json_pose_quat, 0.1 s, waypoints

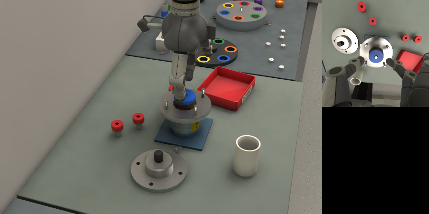R 546 -93 150, -1 0 -100, 4 -100 0, 61, tips 0 -43 176, 30 125 157, 0 41 178, -30 125 156. Camera 325 706 711, 26 -75 -61, -95 -31 -2
{"arm": {"position": [0.546, -0.093, 0.150], "rotation": [0.001, -1.000, -0.022, 0.003], "gripper": 0.061, "thumb": [0.000, -0.043, 0.176], "index": [0.030, 0.125, 0.157], "middle": [0.000, 0.041, 0.178], "ring": [-0.030, 0.125, 0.156]}}

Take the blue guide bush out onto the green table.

{"arm": {"position": [0.546, -0.096, 0.127], "rotation": [-0.003, -1.000, 0.000, -0.002], "index": [0.030, 0.125, 0.156], "ring": [-0.030, 0.126, 0.156]}}
